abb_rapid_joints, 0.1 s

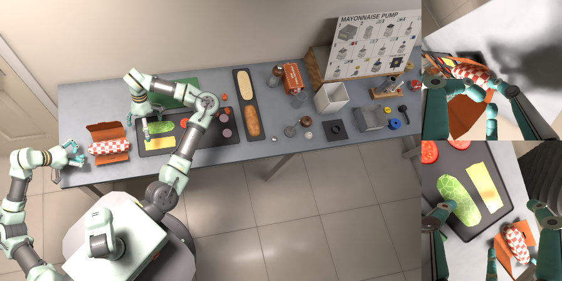R joints 118 77 -112 106 -107 129 81, 327 -406 93, -33 24 -91, 13 97 21, 136, tips 0 -76 146, 66 38 147, -66 38 147. L joints 63 6 -54 90 -127 105 109, 443 -141 45, -24 -62 -74, 26 70 -67, 9, tips 0 0 147, 16 -10 108, -17 -9 108. Torso joints 248. Base. Camera -150 -101 1374, 17 -32 -93, -75 -65 9
T_ROB_R: MoveAbsJ [117.7,76.9,-112.4,106.3,-106.8,128.5,80.9], vmax, fine, tool0;
T_ROB_R: g_MoveTo 135.7;
T_ROB_R: Set_thumb [0.0,-75.9,146.4];
T_ROB_R: Set_index [65.7,37.8,146.8];
T_ROB_R: Set_middle [-65.8,37.9,146.8];
T_ROB_L: MoveAbsJ [62.8,5.6,-53.8,89.6,-126.9,105.0,109.3], vmax, fine, tool0;
T_ROB_L: g_MoveTo 9.3;
T_ROB_L: Set_thumb [0.0,-0.2,147.1];
T_ROB_L: Set_index [16.0,-9.7,108.0];
T_ROB_L: Set_middle [-16.7,-9.4,108.0];
Set_torso [247.8];
Set_base [0.0,0.0,0.0];

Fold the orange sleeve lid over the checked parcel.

T_ROB_R: MoveAbsJ [115.5,82.8,-109.8,121.7,-106.7,121.5,94.4], vmax, fine, tool0;
T_ROB_R: g_MoveTo 135.3;
T_ROB_R: Set_thumb [0.0,-74.9,146.5];
T_ROB_R: Set_index [65.7,37.7,146.8];
T_ROB_R: Set_middle [-65.0,37.4,146.9];
T_ROB_L: MoveAbsJ [65.4,3.0,-56.4,85.0,-128.7,105.0,109.0], vmax, fine, tool0;
T_ROB_L: g_MoveTo 9.7;
T_ROB_L: Set_thumb [0.0,0.6,147.0];
T_ROB_L: Set_index [16.1,-9.8,107.9];
T_ROB_L: Set_middle [-16.5,-9.3,109.0];
Set_base [0.0,-0.1,0.0];
